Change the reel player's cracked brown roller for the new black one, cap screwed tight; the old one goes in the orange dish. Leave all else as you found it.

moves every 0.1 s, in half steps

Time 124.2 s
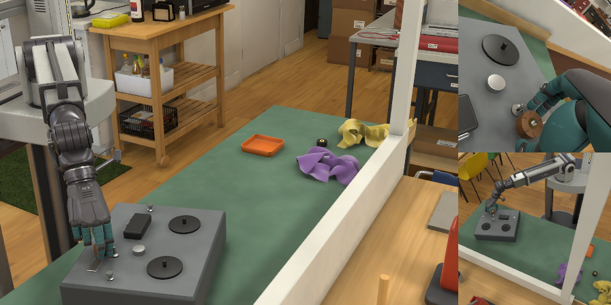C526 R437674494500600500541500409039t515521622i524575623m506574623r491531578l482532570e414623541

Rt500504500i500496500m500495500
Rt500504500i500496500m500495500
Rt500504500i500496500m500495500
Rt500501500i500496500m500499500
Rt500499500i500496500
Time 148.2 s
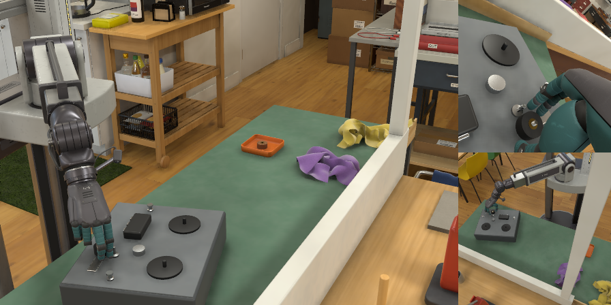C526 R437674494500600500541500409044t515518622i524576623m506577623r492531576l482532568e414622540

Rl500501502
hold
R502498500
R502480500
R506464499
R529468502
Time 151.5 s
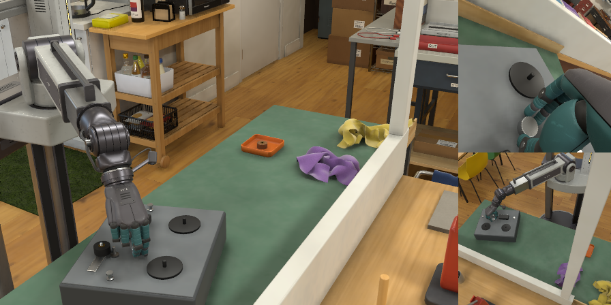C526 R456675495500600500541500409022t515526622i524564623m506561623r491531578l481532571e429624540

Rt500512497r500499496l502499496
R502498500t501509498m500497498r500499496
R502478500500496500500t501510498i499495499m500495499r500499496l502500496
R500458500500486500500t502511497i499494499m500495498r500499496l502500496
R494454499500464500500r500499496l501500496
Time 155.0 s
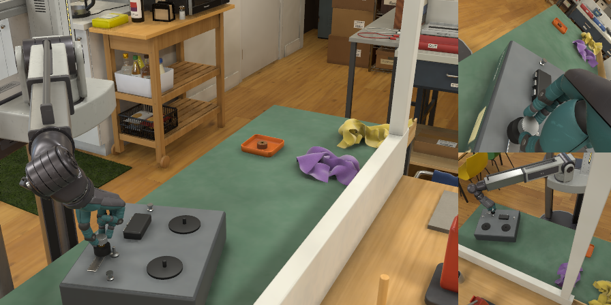C526 R437668494500600499547501588018t515529622i524562623m506562622r492529564l483531557e420618492

R502504500
R502504500
hold
hold
hold
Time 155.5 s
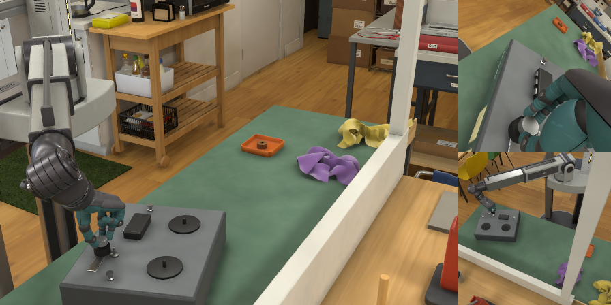C526 R437668494500600499547501588018t515529622i524562623m506562622r492529564l483531557e420618492

R502500502502542500500
R502500502502584500500
R502498500500596500500
R502498500498598500500
R502498500498598500500t504515495m499493498
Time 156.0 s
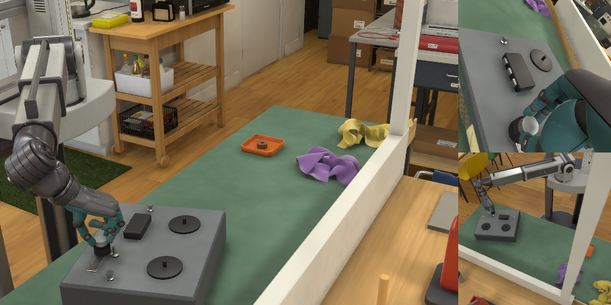C526 R437668494499600500588500547018t514529622i524562623m507563622r492529564l483531557e407618504

R502498502500598498500
R502500500498600498500
R502500500498600500500
R502498502498598500500
R502498502498600500500
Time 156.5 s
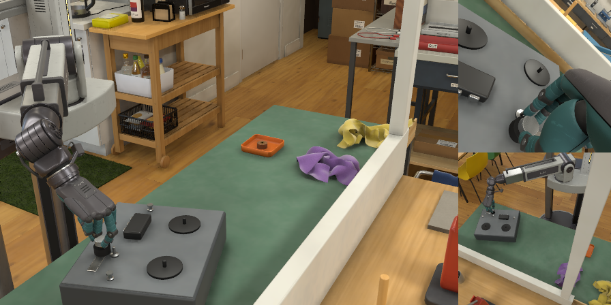C526 R437668494500600501585501448018t515530622i524562623m506563623r492529564l483531557e405618528

R502500502498598500500
R502500502498598502500
R502500502498598502500
R502498502498600502500t502513496i498491498
R502500502498600502500
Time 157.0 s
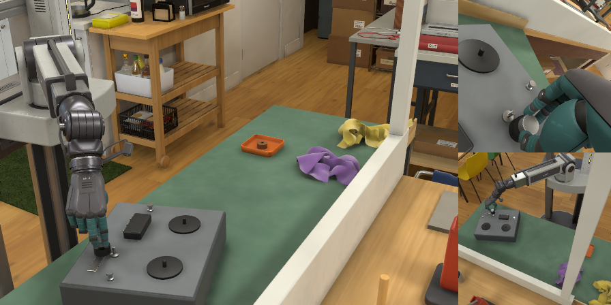C526 R437669494501600501508501400018t515530621i524563623m506563623r492529564l483531557e421618543

R504500499498598502500
R502500500498598502500
R502500502501600504500
R502500502503600504500
R502500500500600502500
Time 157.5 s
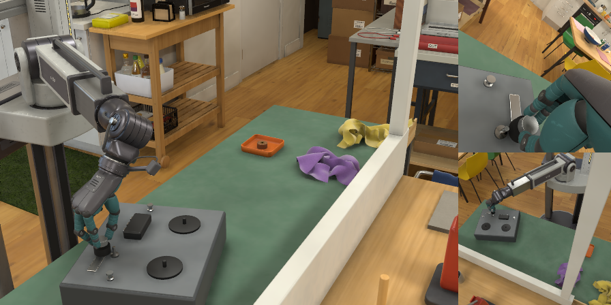C526 R437669494501600500430501428018t515530622i524562623m506562623r492529564l483531557e442618535

R504500501500600502500
R504500501502600502500
R502500500502600502500
R502502500502590500500
R502502500502556500500
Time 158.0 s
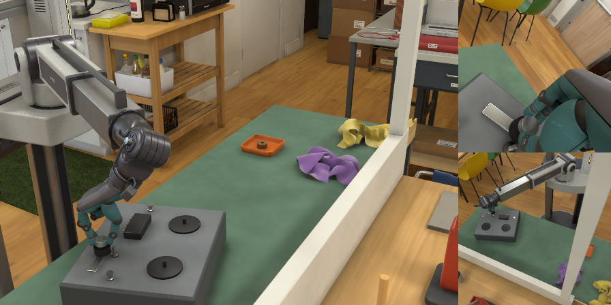C526 R437669494501600499402501521018t515529622i524562623m506562623r492529564l483531557e452619513

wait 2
R502502500500500500500
Rt501511497i499494499m500495498r500500499
Rt500504499i500498499m500498499l501500500
Rt501500500i500501500m500501500r499500500l499500500
Rt501500500r499500500l500500501
Rt500499500i500501500m500501500r500500499l500500501
Ri500501500m500501500r501500500l501500500
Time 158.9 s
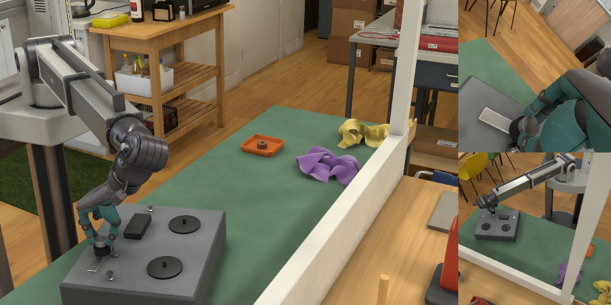C526 R437669494501600499405501530021t515527622i524563623m506564623r492529565l482531557e452619510

Rt500497500i500503500m500503500
Rt500495500i500508500m500507500r500500503l500500502
Rt500496500i500507500r499501507l500500508
Rt500499500i500504500r499501505l500499508
Rt500501500m501501500r500500503l500501508
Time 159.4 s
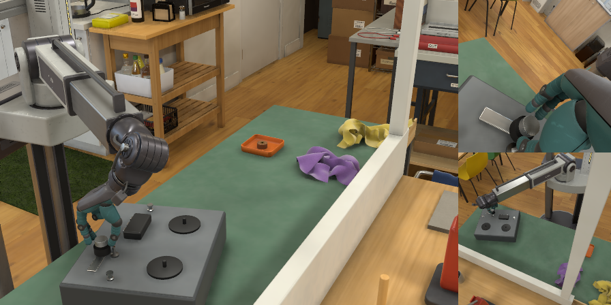C526 R437669494501600499405501530033t515523622i524571623m506571623r492530571l482530563e452619510

Rr500501503
Rr500501503l500502505
Rr499501503l500501505
Rr499501503l500501502
Rr500501503l500501502
hold
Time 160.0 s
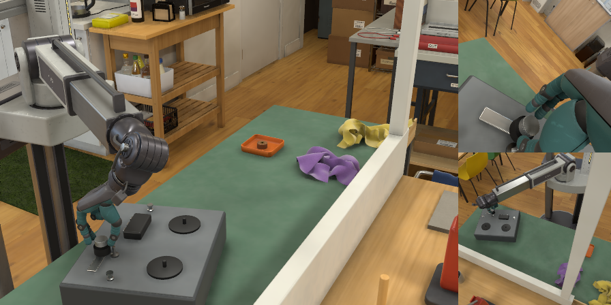C526 R437669494501600499405501530032t515524622i524571623m507571623r491532578l481532570e452619510

R504500501500498500500
R504502501502496500500
R502502502502470502500
R502500500500424500500
R502500502500394500500
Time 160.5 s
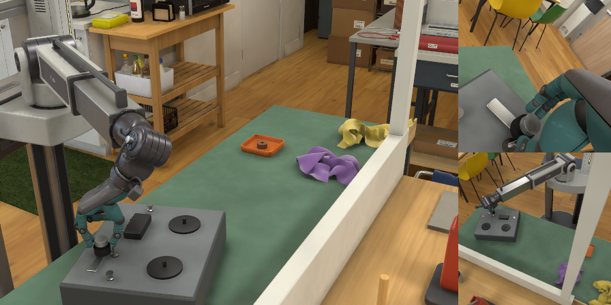C526 R437669494501600501400501502032t515524622i524571623m507571623r492532578l482532570e452619518

R500498502498384500500
R502498502498384500500
R502498502498384500500
R500500500498382498500
R500500500498384498500
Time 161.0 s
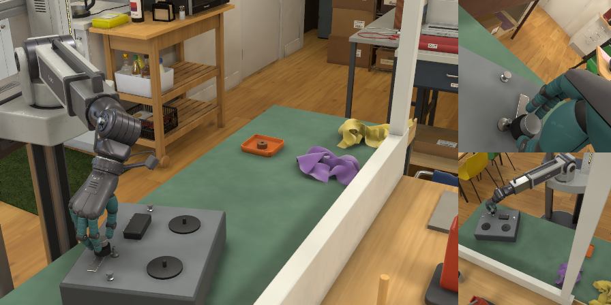C526 R437670494499600502465502406032t515524622i524571623m507571623r492532578l482532570e434619541

R500498502498384498500
R500498500498386498500
R500498498497388496500
R500498498499390496500
R500498498500388498500
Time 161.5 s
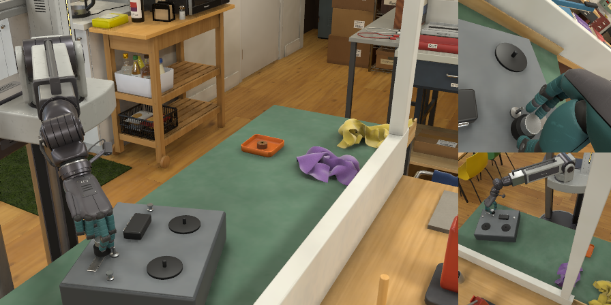C526 R437669494498600501566502425032t515524622i524571623m507571623r492532578l482532570e411619538

R500498498500386498500
R502498498501384496500t500502500i500499500m500499500
R502500498501382496500t501507498i499497499m500497499r500499498l501500500
R502500498502384498500t500503500i500497500m500497500r500499500l501500501
R502500498502384500500t500504500i500496500m500495500
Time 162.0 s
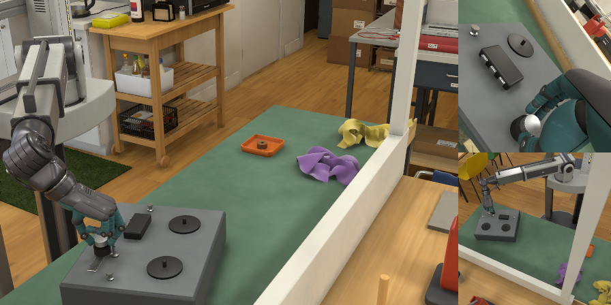C526 R437669494499600498597501525025t515528622i524568623m507568623r492531578l482532570e405619511

R502498498502382500500t500498500l500500501
R504498497502382500500t500498500i500496500m500495500r500500499
R504500499504400501500i500496500m500501500
R502500500504442501500i500496500m500501500
R500498500502480502500t500505499i499498499m500497499l501500499
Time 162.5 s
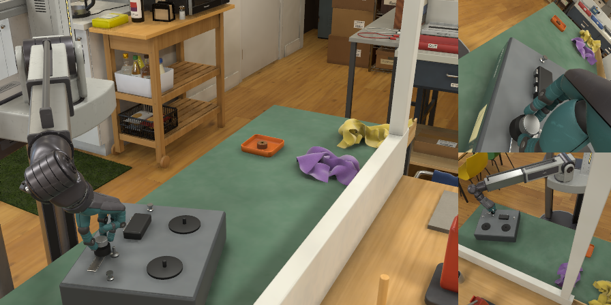C526 R437669494501600499549500587024t515526622i524565623m507566623r492531578l482532571e419619492

R502498500500500502500t501511497i499496499m499493498r500499496l501499497
R502500500500524502500t501513496i499494498m499493497l502499496
R502500500500568500500t501508498i499495499m500495499r500499496l502499496
R502500500500602500500t501509498i499494499m500494498r500499496l502500496
R500498502500614500500t501510497r500499496l501499496
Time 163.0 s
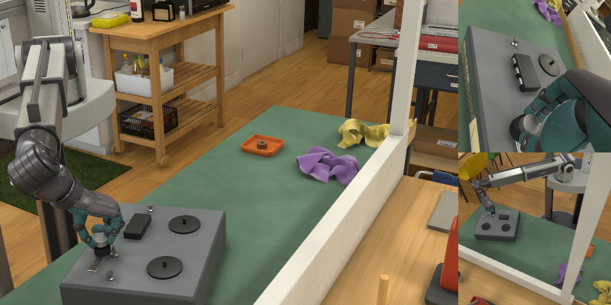C526 R437669494499600500581501558019t515529621i524564623m506564623r492530574l483531565e411619498

R502500502500618498500t502512496i499493498m500493497r500499496l501499496
R502500502498616498500t502513496i499492498m500492497r500499496l501499496
R502498502498616500500r500499496
R502498502498618500500t503513496r500499496l500500498
R502500502498616500500r500499496
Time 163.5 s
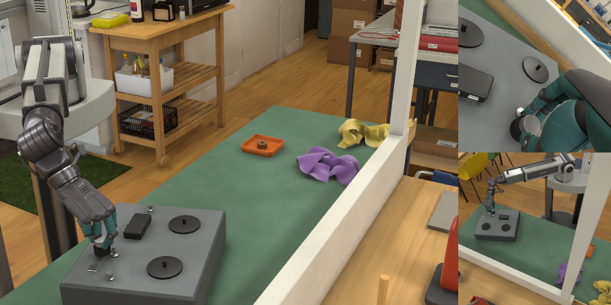C526 R437669494500600501581501442018t514530621i524563623m507564623r492528568l484530559e405619527

R502500502498614500500
R502500502498612502500r500500497l500501499
R502500502498608502500
R504498501496610503500
R504500501499614504500t504513496r499501498l501501500
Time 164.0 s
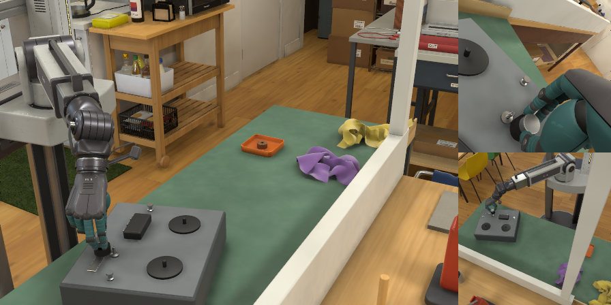C526 R437670494501600501489501401018t514530621i525563623m507564623r492528565l483531557e422619543

R504500501499618504500
R504498499499618504500
R504500499500616502500
R502500500500618502500
R504500499503618504500
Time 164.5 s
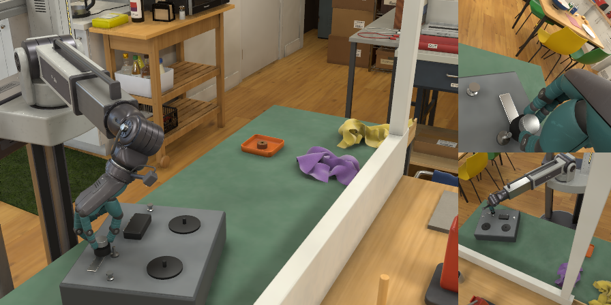C526 R437670494501600499406501467018t516530621i525563623m507563623r492529565l483531557e446619530

R504500499502616502500
R502498500502606502500t501509497i498494498m499495498
R502500500502566502500t500503500i500498500m500498500l500499500
R502500500502526502500t500499500i500501500m500501500r500499500l500499500
R502500500502506500500r500500501l501500500
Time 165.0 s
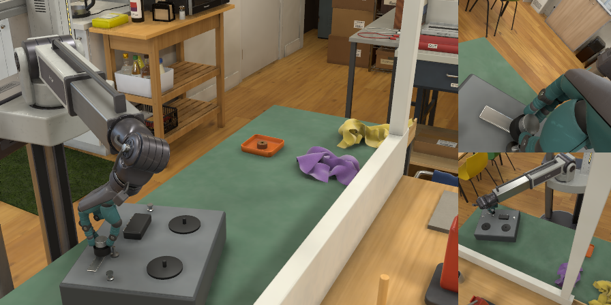C526 R437669494500600499404501530020t515529622i525564623m506564623r492528565l483530557e452619511

Ri500501500m500501500r500501500l501501500
Rt501499500i500501500m500501500r500501500l500501500
Rt501497500i500503500m500503500r500500499
Rt500496500i500503500m500504500
Rt500498500i500503500m500504500r500500502l500500502
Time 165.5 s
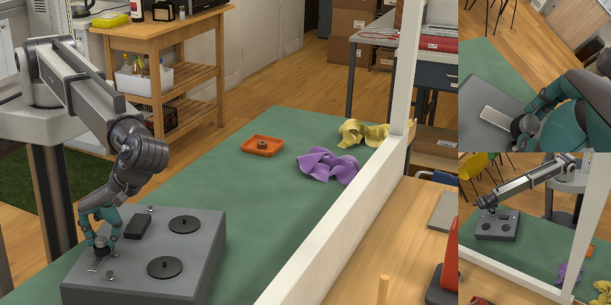C526 R437670494501600500405501530027t516526622i525567623m507568623r492529565l483531556e452619510

Ri500503499r500501507l500500507
Ri499502500r500501505l500499508
R502498500500498500500l500500506
R502498500500484502500t499499500r499501503l500500505
R502500502500442502500l500500505
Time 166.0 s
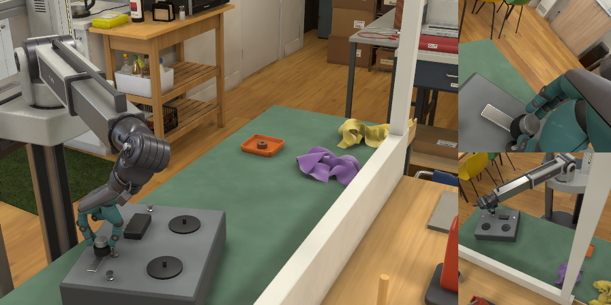C526 R437669494500600500402500519030t515525621i524570623m507570623r492530573l482531565e452619512

R500500502500402500500r499501503
R500498502500386500500r500501503l500501502
R502498502498382500500r500501503l501501502
R502498502498382500500
R500498500498382500500r500500501l500501502
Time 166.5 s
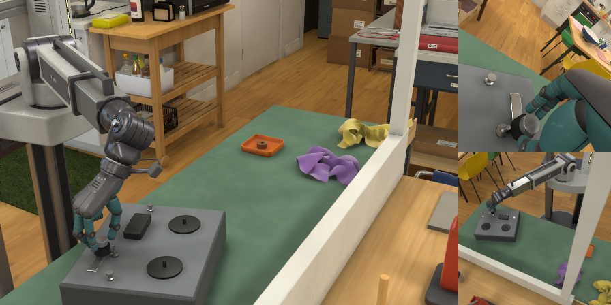C526 R437669494499600502438501422031t515524621i524570623m506570623r491532578l482531569e441619536

R502500500498384498500
R502500502500386498500
R500500502500384498500
R500498500497388496500
R500498498497390496500
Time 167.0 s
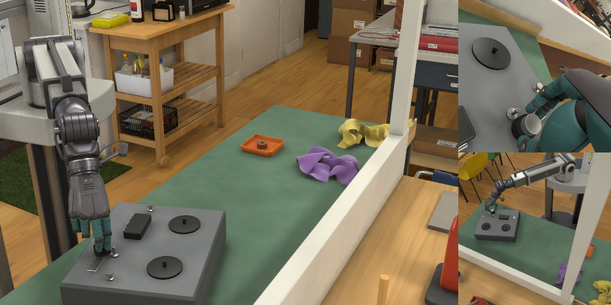C526 R437670494498600501541502409031t515524621i524570623m506570623r491532578l482532570e417619542

R500498498499390496500
R500500498501388496500
R501498496501386496500t500501501i500499500m500499500
R502498498502384498500t500502500i500497499
R502500498502382498500t501507499i500493499m500496499r500499498l501500499
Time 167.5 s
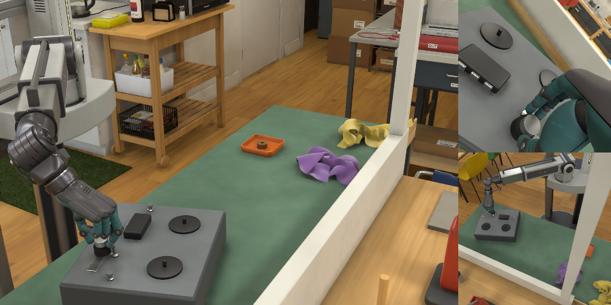C526 R437669494499600499599501484029t515525622i524569623m506570623r491532578l482532570e404619519

R502500498502384498500t500502500i500495500m500497500r500500499l500501501
R502500498502382500500t500504500m500495500
R502498500502382500500t500498500i500502500m500496500
R504498499504388501500t500498500m500495500
R502498498504424501500t500505499i500495499m500498499l501500500
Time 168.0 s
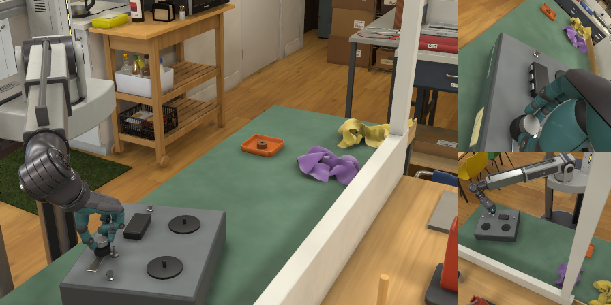C526 R437669494501600499553501585023t515527622i524566623m506564623r491532578l481533570e416619494

R502500500502468502500t501511497i499491499m500496498r500499496l501499497
R500500500502494502500t501515495i499489498m499494496l502499496
R502498500502510500500t501511497i499492499m499495498r500499496
R502500500500550500500t501512496m500494498r500499496l502500496
R502500502500592502500r500499496l501499496
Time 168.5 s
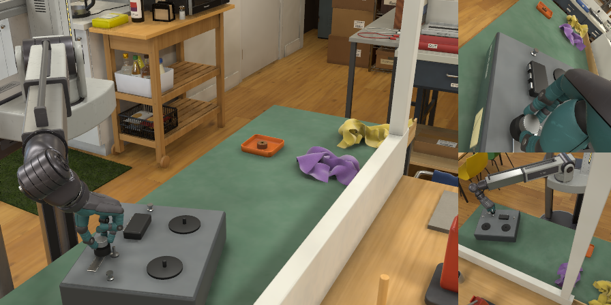C526 R437669494500600500569500572018t514530621i524563623m506564622r492530573l483531565e416619493

R502498502500612500500t502512496i498492498r500499496l501499496
R502500500500616500500t503513496r500499496l501500496
R502500500498616500500r500499496l501500496
R502498502498616500500r500499496
R502498502498616498500r500499496l500500497
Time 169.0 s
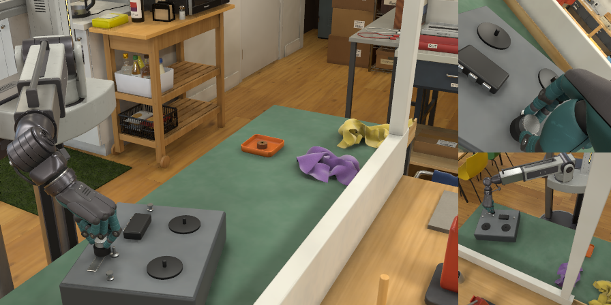C526 R437669494499600501598501482018t515530621i524563623m506564622r492529568l483531559e404619519

R502500502496618501500
R502500502496616501500r500500497
R502498502498612500500
R504498501498610502500
R504500501498610502500i498491498r500501498
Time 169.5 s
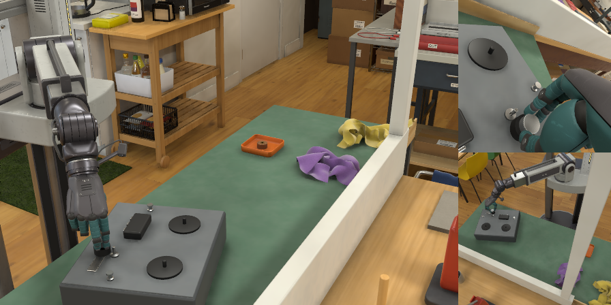C526 R437670494501600502519502402018t515531621i524564623m506564622r492528565l483531557e416619541

R504500501498612502500
R504498499499616504500
R504498499499618504500
R504500499499616504500
R504500499501618504500
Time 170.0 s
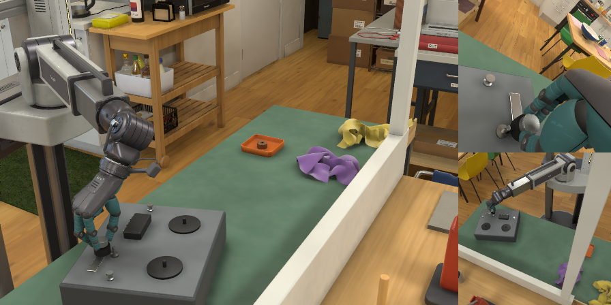C526 R437670494501600500428501431018t515530621i524564623m506564622r492529564l483531556e441619537

R502498500502618502500
R502498500502618502500
R502500500502616502500t502511496i499492498m500495498
R502500500502582502500t501505498i499496499m500498499
R502500500502538502500t500501500i500501500m500501500r500500501
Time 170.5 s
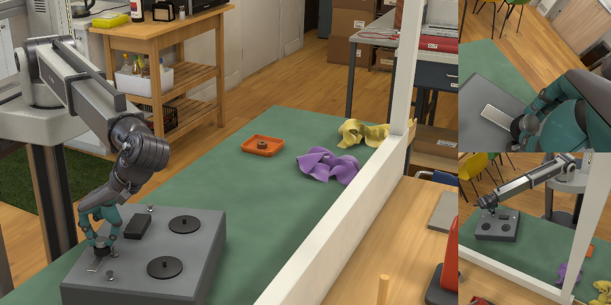C526 R437670494501600499404501527019t515530621i524564623m506564622r492529564l483531556e452619512

Rt500499500r500500501
R502500500502504500500i500501500m500501500r500500499
Rt500499500i500501500m500501500r500500499
Rt500499500i500502500m500502500
Rt501496500i500504500m500504500
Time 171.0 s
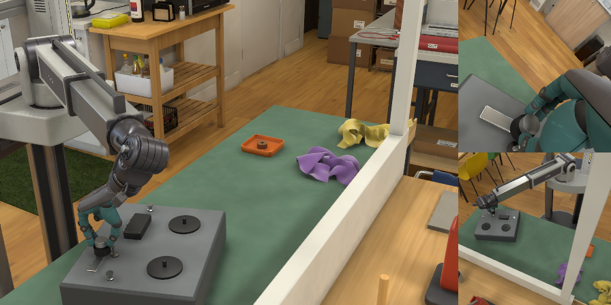C526 R437670494501600500405501531023t515528621i524566623m506566623r493529565l483531557e452619510

hold
Rt500498500i500503500r500500503l500500502
R502498500500496500500m500501500r500499506l500500508
R502498500500492502500m500501500r499501509l500500506
R502498502500460502500l500501509
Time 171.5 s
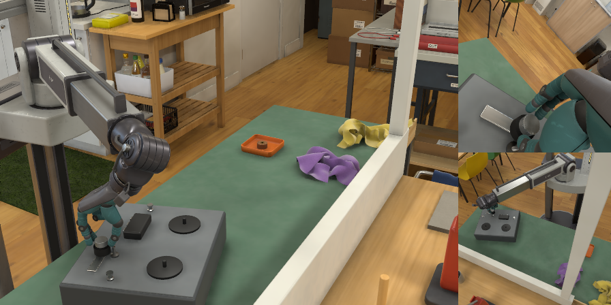C526 R437669494500600500404500528030t515525621i524570623m507570623r492529571l483531562e452619511

R502500502500416500500
R500500502500390500500r500501503l500501503
R502498502500382500500r500501503l500501502
R502498502498382500500l500501502
R500500502498384498500l500501503
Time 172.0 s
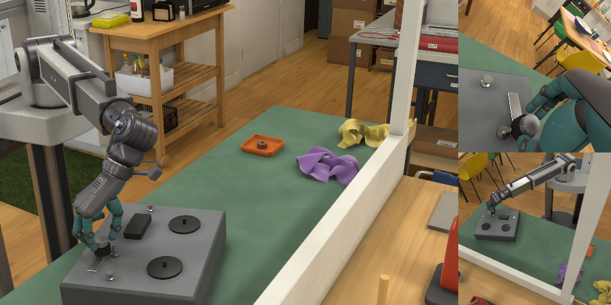C526 R437670494500600502431501428031t515525621i524570623m506570623r492531578l482532569e443619534

R500500500498382498500
R502498500498382498500
R500498502498386498500
R500498500498388498500
R500498498497390496500
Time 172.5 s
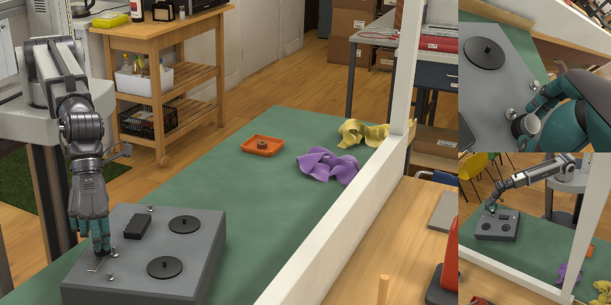C526 R437670494498600501533502406031t515525621i524570623m506570623r492531578l482532570e418619542

R500498498499390496500
R500500498500388498500
R502500498499386496500
R502498498501382496500i500499500
R502498498502382498500t500505499i499496499m500498499r500500498
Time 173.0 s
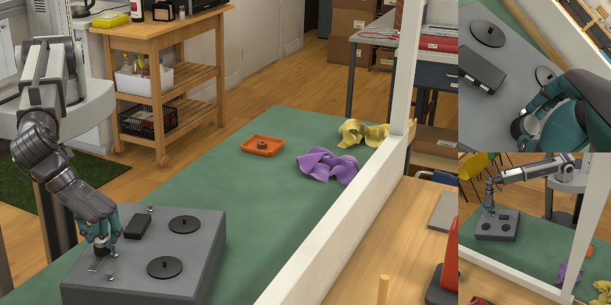C526 R437669494499600499597501475031t515525621i524570623m506570623r492531578l482532570e404619522

R502500498502382498500t500500501i500498500m500499500r499500500
R502500500502382500500t500503500i500496500m500496500
R502500500502384500500t500503501m500497501
R504498497504384501500t500504500i500495500m500496500
R504498497504408501500t500504500i500496500m500496500r500500499
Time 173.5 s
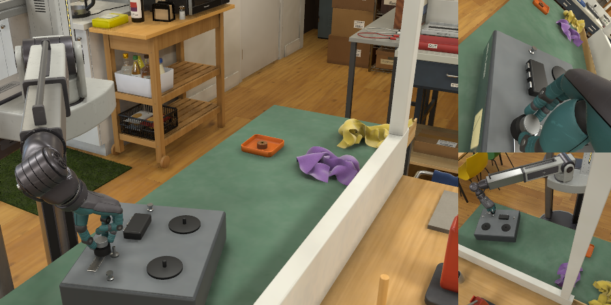C526 R437669494500600498565501576022t515529622i524565623m506566623r491531579l482532570e415619495

R504498499502452502500t500499500i500499500m500495500
R502500500502484502500t500505498i499497499m500499499
R500500500502500502500t500511496i499494498m500497498r501499496l501499497
R500500500500532500500l502499496
R502500502500578500500i499494499m500496499r500499496
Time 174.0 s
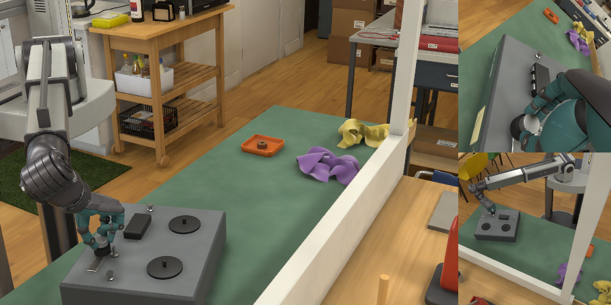C526 R437670493500600499563501578019t514531621i524564623m507565622r492530575l483531567e417619492

R502498502500606500500t501510497i499493499m499495498r500499496l502499496
R502498502500616500500t503511497m499494498r500499496l501499496
R502498502500618500500t503513496i498492498r500499496l501499496
R504498501498618498500t503514496m500494498r500499496l501499496
R502498502498616498500r500499496
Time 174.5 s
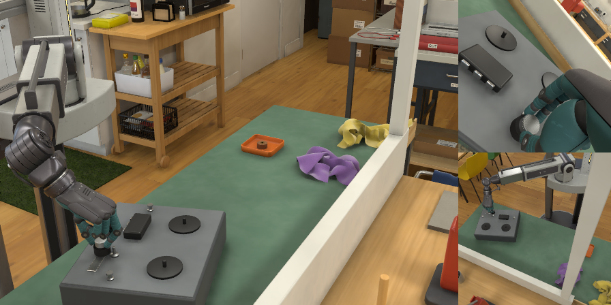C526 R437670494499600501598501479018t514531621i524564623m506564622r492529570l484530560e404619517

R502498502498616500500r500499496l500500498
R504500499498616502500r500499496
R504498499496614503500
R504498501496612501500r500500497l500501499
R504500501496610501500
